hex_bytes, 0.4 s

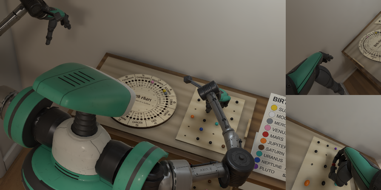R 348 1366 1258, 0 100 2, 63 -1 77, 3, tips 17 33 106, 18 58 108, 7 44 66, -10 41 60, -22 40 54. L -262 1128 1394, -1 100 0, -53 0 -85, 96, tips 15 12 123, 21 -106 124, 4 -106 125, -13 -107 122, -28 -104 102. Base. Camera 1414, 4 72 69, 100 -5 0

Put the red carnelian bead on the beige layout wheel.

B4845380980A7FB6CEFF0800800800800800800800800800800800800800800800800800800800800800000800800800800800800800800800800800800800800800800800800
